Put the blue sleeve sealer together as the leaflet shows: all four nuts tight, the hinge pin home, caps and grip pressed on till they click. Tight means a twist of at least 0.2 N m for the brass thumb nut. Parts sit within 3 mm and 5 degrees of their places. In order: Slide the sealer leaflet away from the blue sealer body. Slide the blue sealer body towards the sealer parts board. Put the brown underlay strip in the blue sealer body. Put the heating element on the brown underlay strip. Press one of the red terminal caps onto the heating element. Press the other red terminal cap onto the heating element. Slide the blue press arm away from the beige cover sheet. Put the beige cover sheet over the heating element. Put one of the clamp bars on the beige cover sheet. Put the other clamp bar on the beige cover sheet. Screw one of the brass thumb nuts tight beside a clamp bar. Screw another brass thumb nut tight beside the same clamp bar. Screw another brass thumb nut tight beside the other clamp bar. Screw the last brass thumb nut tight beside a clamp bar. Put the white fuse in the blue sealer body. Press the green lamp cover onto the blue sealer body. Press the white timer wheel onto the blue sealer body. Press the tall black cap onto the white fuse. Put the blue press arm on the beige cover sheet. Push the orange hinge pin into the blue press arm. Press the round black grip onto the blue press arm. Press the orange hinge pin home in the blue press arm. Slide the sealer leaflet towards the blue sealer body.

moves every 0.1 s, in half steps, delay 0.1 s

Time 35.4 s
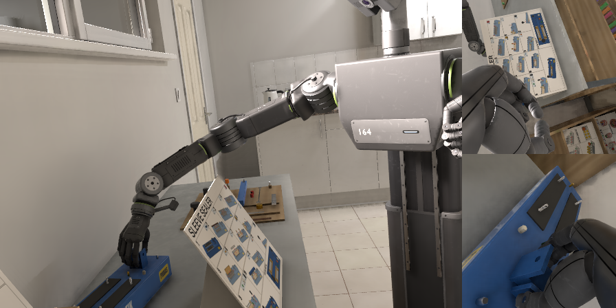C511 R424614524487599504472500404033t513516605i517561605m504562605r488561602l477557592e493546583 L583542408460582459545479413000t515469590i516452592m505463563r491466556l482467550e679511426

B485490500
Rt503536486 B473483500
Rt502533486i499475492m500484495 B463477499
R507498527500500500500t503531485i499471492m500481495r501495499 B454471498
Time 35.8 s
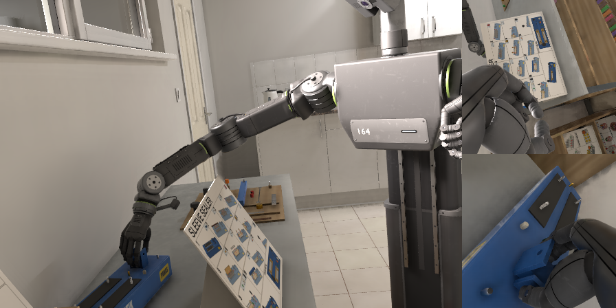C511 R425614527487599503472499404033t514525603i518571606m504571606r489561602l477557592e494546589 L584543414460582460545480413000t515469590i516452592m505463563r491466556l482467550e681511433

B448467498
B444464498
R502500523 B442464499
Rm499476495r501496500 B444465499
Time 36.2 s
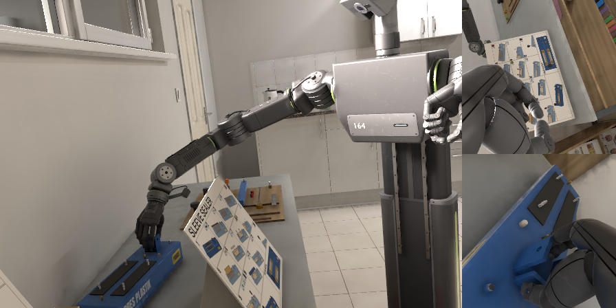C511 R430614555487599503472499404033t514527603i520573606m505573606r489558601l477557592e498546613 L589542442459582459545479413000t515469590i516452592m505463563r491466556l482467550e685511457

B449467499
B456471499
Rr501496499 B463477500
B473483500
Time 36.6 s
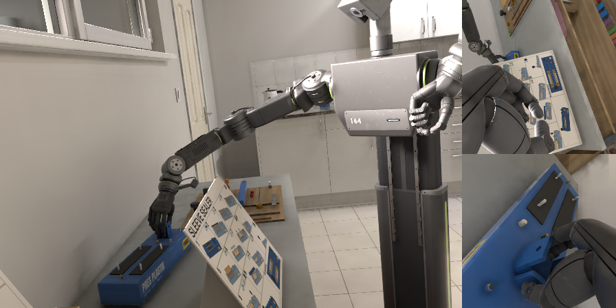C511 R434614579487599502472499404033t513528602i520573606m505574607r489555602l477557592e503546638 L593542465459582459545479413000t515469590i516452592m505463563r491466556l482467550e689511481

B485490500
hold
hold
hold
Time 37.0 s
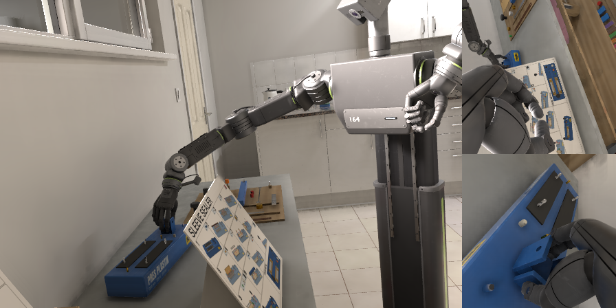C511 R436614586487599503472499404033t514528602i520572606m505573607r489553601l477557592e504546646 L594542472459582459545479413000t515469590i516452592m505463563r491466556l482467550e690510490

hold
Ri497469493m499478495r500501501
hold
hold
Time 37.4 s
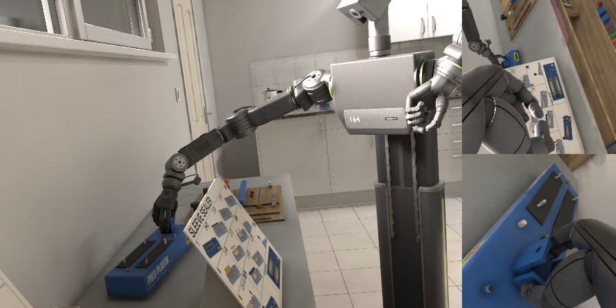C511 R436614586487599503472499404033t513527603i519572606m505572607r489552601l477557592e504546647 L594542472459582459545479413000t515469590i516452592m505463563r491466556l482467550e690511490

Rr501503501
hold
hold
R510498509500502500500
R521498514
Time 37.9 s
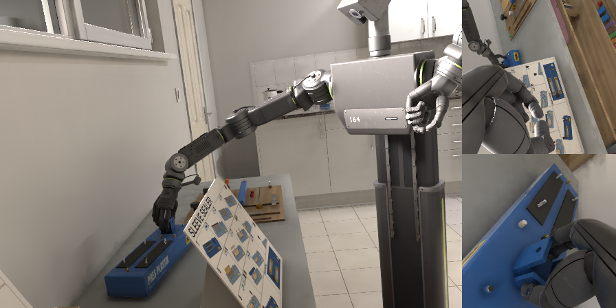C511 R436614586487599503472499404033t513527603i519572606m504572607r489553602l477557592e504546647 L594542471459582459545479413000t515469590i516452592m505463563r491466556l482467550e690511490

R539498523500508500500r501500500
R555498532502510501500
R572498539502516501500i499467493m500476494
R582498542502518501500
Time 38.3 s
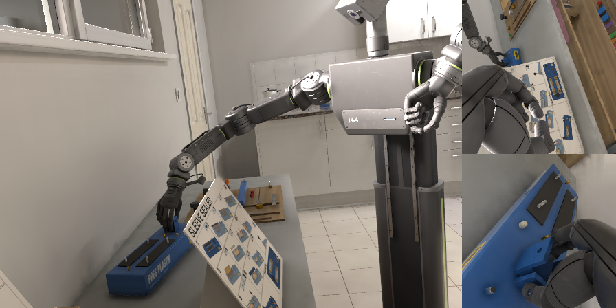C511 R440614588487599503467498406033t512527602i518572606m503573607r488554602l477557592e505543653 L593542471460582459545479413000t515469590i516452592m505463563r491466556l482467550e690511490

R584500540502520501500
R585500536502520499500r501501500
R587500531502520499500
R589500525502520499500
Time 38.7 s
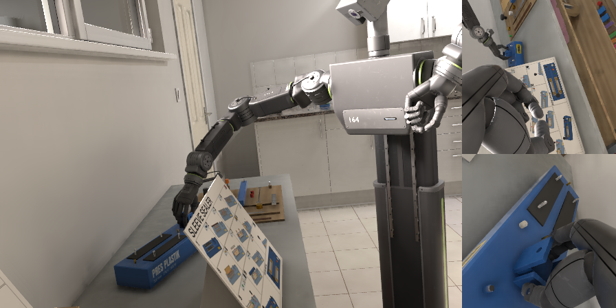C511 R452614594488599504454498411033t513527602i519572606m504573607r488554602l477557592e509536664 L594542472460582459545479413000t515469590i516452592m505463563r491466556l482467550e690511490

R590500519502520499500
R594500514502522499500
R595500508502522499500
R595500502502522499500
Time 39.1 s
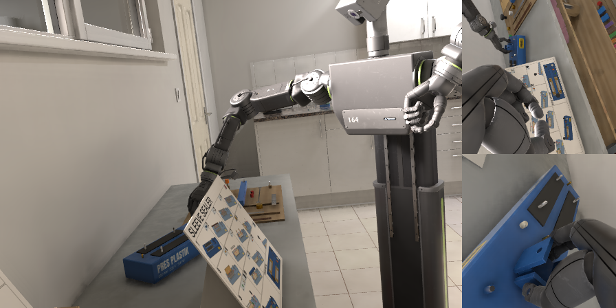C511 R465614597489599507442499419033t512527602i519572606m503573607r488554602l477557592e512531671 L593542472460582459545479413000t515469590i516452592m505463563r491466556l482467550e690511490

R592500499502522499500
R585500494500520500500
R572500493500514500500
R560500494501510498500
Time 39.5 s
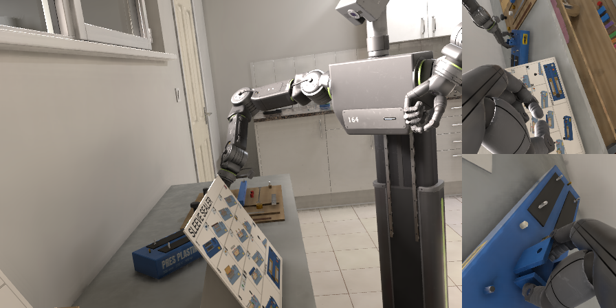C511 R477613597490599508431498428033t512527602i519572606m503573607r488555602l477557592e513529673 L594542472460582459545479413000t515469590i516452592m505463563r491466556l482467550e690511490

R543498495
hold
R519498499502498501500
hold
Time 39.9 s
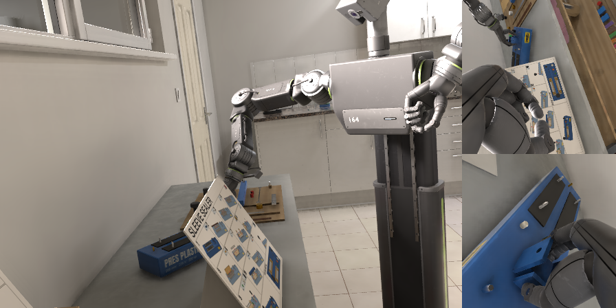C511 R482614596491599508427499431033t513527603i519572606m503572607r488554602l477557592e513530673 L594542472460582459545479413000t515469590i516452592m505463563r491466556l482467550e690511490

hold
hold
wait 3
Re504510501
Re509520507
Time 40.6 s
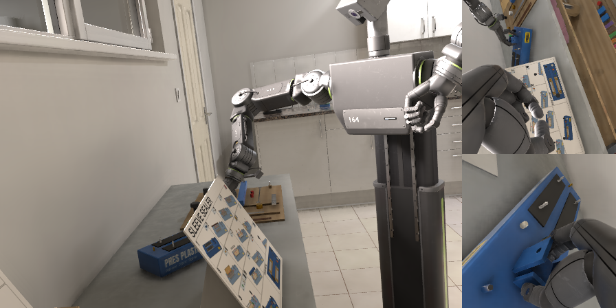C511 R482614596491599508427499431033t513526603i519571606m504572607r488554602l477557592e513530672 L594542472460582459545479413000t515469590i516452592m505463563r491466556l482467550e690511490

hold
Re512524510
Re514528510
Re519536514
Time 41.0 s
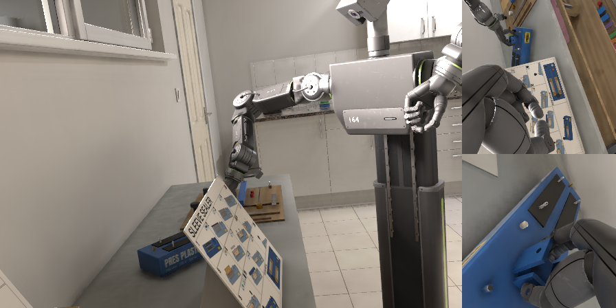C511 R482614596491599508427499431033t513526603i519571606m503571607r488554602l477557592e514533674 L594542472460582459545479413000t515469590i516452592m505463563r491466556l482467550e690511490

Re525546515
Re534560518
Re545574519
Re558592516
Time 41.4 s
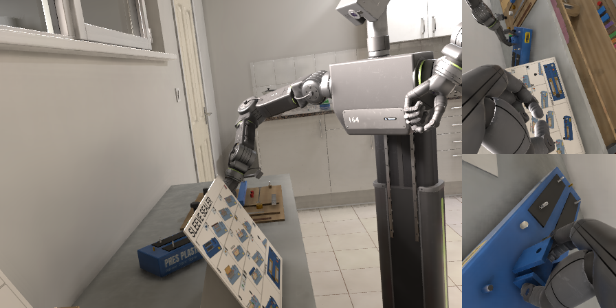C511 R482614596491599508427499431033t513526603i519571606m503571607r488554602l477557592e518539676 L594542472460582459545479413000t515469590i516452592m505463563r491466556l482467550e690511490

Re568606509
Re575612498
Re579616485
Re583614471
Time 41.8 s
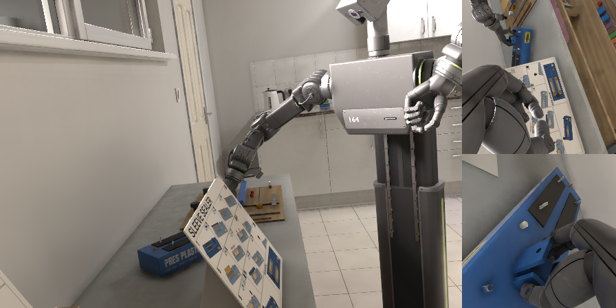C511 R482614596491599508427499431033t513526603i519571606m503571607r488554602l477557592e529556678 L594542472460582459545479413000t515469590i516452592m505463563r491466556l482467550e690511490

Re585614455
Re585608441
R513498499e579596433
R523500498502502501500e563568447
